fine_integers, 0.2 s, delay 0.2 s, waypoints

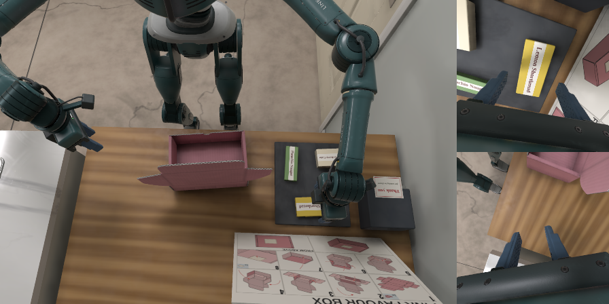R 467 -183 220, -2 19 -98, 80 59 10, 41. L 578 416 74, 1 0 -100, 100 7 1, 84. Base. Camera 724 186 920, -32 -4 -95, -5 100 -3
46731,-18345,22046,-13535,-27138,-2463,4109,57838,41579,7412,21347,22944,126,8364,0,0,0

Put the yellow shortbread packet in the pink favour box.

46703,-18330,22028,-13534,-27153,-2473,4026,57866,41740,5870,21499,22825,198,8364,23,-16,0
